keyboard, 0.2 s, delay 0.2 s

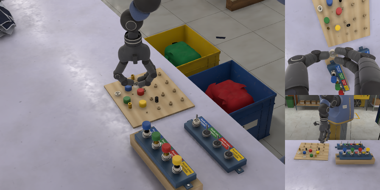R -68 1044 1377, 1 100 -1, 100 0 9, 12, tips 0 -19 159, 15 15 161, -15 15 161. Base. Camera 2124, -3 62 78, 100 4 0

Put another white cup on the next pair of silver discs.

> d42 s42 q4 x12
